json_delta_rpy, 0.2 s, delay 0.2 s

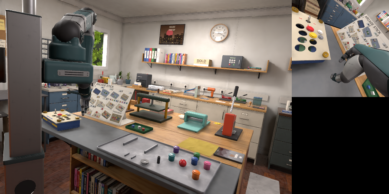R 250 350 119, 0 1 -100, 52 85 0, 28, tips 15 17 124, 15 77 125, 6 44 74. Base. Camera -138 -836 452, 58 80 -16, 82 -57 9

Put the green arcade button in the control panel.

{"arm": {"position": {"x": 22.5, "y": -40.8, "z": -1.5}, "rotation": {"roll": -0.2, "pitch": 0.3, "yaw": -7.0}, "grip": 0.29}}
